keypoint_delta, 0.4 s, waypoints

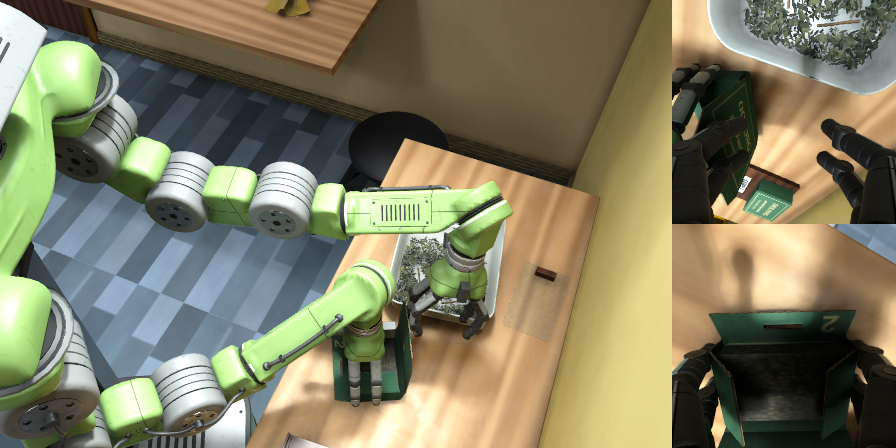R 44 1105 516, 2 100 0, -4 0 100, 126, tips 18 -71 147, 18 71 147, -18 71 147, -18 -71 147. L 179 1012 545, -13 96 -23, 99 14 1, 70, tips 18 43 147, 18 -43 147, -18 -43 146, -18 43 147. Base. Camera 1907, 0 80 60, 100 0 0

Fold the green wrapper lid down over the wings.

R464502498569489499569488508t500497500i500503499m500503499r500497499 L469497474499506523491501520t500500500i500500500m500499500r500500500 B500500500
